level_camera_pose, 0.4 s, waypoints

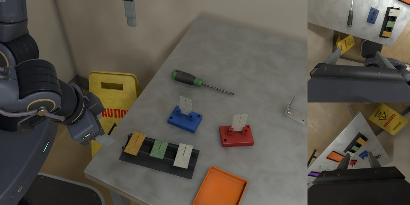R -138 594 443, 28 91 30, -45 -15 88, 56. L -57 496 741, 0 100 0, -29 0 -96, 110. Camera 1663, -3 76 65, 100 4 0
R466648361528591530455485588056 L486624435500600500471500404110

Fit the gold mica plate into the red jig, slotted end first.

R470662363531581550424489564056
